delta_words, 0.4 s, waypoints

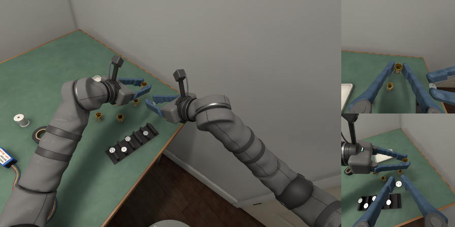R 21 467 365, -54 63 56, 72 -1 70, 17. L -18 485 450, 57 47 67, 76 0 -65, 23. Camera 601, 14 81 56, 98 -17 0

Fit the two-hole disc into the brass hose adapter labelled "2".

R left 4 up 31 away 59 tipnear 1 ccw 6 tipright 1 close 2 L right 0 close 8
